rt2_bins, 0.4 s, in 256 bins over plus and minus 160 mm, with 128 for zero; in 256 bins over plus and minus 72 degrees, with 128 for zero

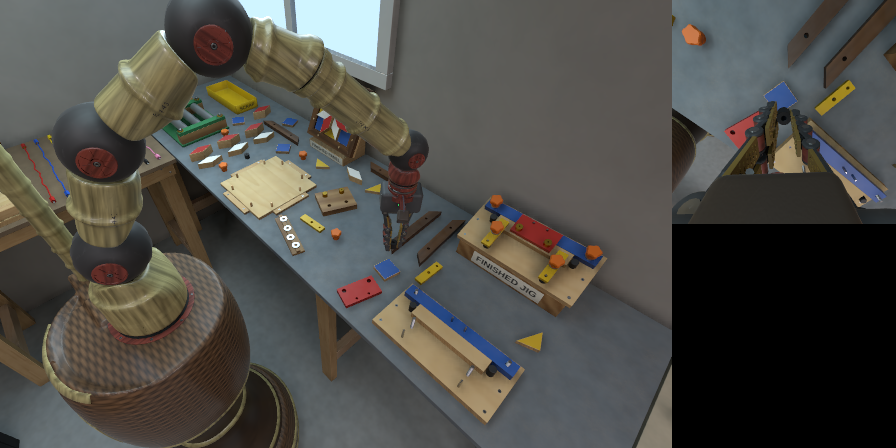R 554 -282 133, 1 1 -100, 65 -76 0, 17. Base. Camera 3 -594 820, 51 48 -71, 68 -74 -1

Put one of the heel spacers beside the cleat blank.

0 93 61 128 128 128 128 235 128 128 128
